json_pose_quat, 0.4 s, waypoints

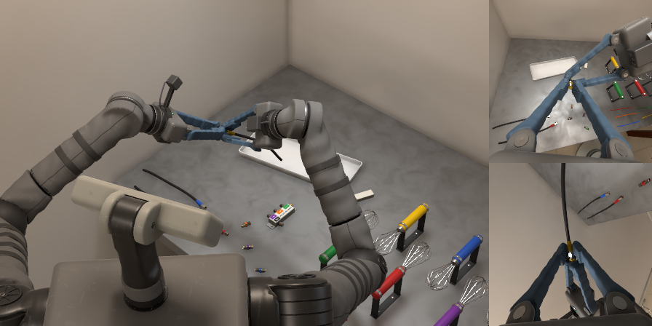R 658 -130 279, 53 65 -55, -77 9 -64, 10. L 646 -99 297, 39 -74 -56, -88 -48 2, 8. Camera -781 -170 1515, 73 0 -68, -3 -100 -4
{"right": {"position": [0.658, -0.130, 0.279], "rotation": [0.476, -0.675, 0.563, 0.006], "gripper": 0.010}, "left": {"position": [0.646, -0.099, 0.297], "rotation": [0.249, 0.761, -0.446, 0.400], "gripper": 0.008}}

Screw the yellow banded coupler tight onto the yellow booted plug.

{"right": {"position": [0.658, -0.129, 0.279], "rotation": [0.477, -0.675, 0.563, 0.006], "gripper": 0.000}, "left": {"rotation": [0.383, 0.875, -0.121, 0.271], "gripper": 0.023}}
